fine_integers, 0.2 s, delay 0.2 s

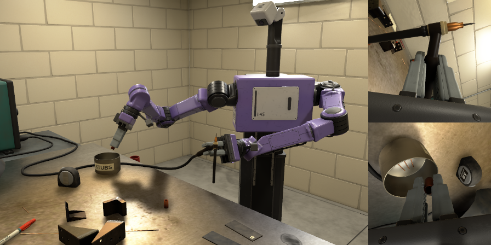R 364 -656 114, 31 -43 -85, 95 5 32, 13. L 526 -303 147, 62 -77 18, -46 -17 87, 16. Camera 1591 -329 479, -97 -5 -22, -5 100 -1
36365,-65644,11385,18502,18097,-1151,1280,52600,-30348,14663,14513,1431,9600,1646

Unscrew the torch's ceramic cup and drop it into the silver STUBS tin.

34809,-69573,6503,19077,17201,-1318,29,52627,-30358,14657,14499,1415,9686,0
